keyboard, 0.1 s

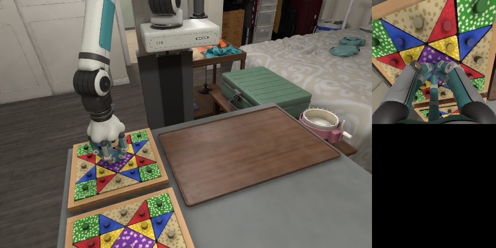R -247 490 532, 0 100 0, 64 0 -77, 13, tips 0 -13 147, 13 -4 147, 9 12 147, -8 12 146, -13 -4 147. Base. Camera 537, -2 58 82, 100 4 0

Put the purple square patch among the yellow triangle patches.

> thumb 0 -1 0 middle 1 1 0 ring -2 1 0
